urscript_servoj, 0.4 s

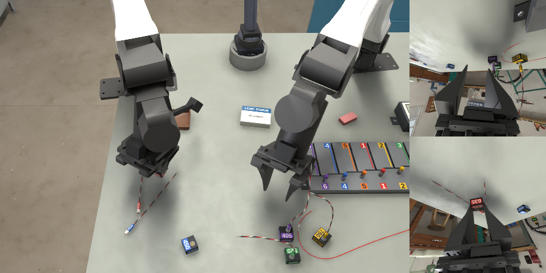R joints 9 2 118 48 102 46, 352 -258 48, 24 -18 -96, 61 79 0, 24. L joints 42 30 86 26 93 1, 447 -36 62, 49 -37 -79, 64 77 4, 42. Camera 786 -217 692, -61 8 -79, 13 99 -1
servoj([0.1626, 0.0432, 2.0589, 0.8292, 1.7851, 0.7980]) # right
rq_move(174) # right
servoj([0.7326, 0.5183, 1.5044, 0.4572, 1.6266, 0.0094]) # left
rq_move(113) # left

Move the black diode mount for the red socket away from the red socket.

servoj([0.2829, 0.0351, 2.1048, 0.6928, 1.6796, 0.3603]) # right
rq_move(191) # right
servoj([0.6903, 0.5104, 1.4782, 0.5382, 1.2815, -0.3825]) # left
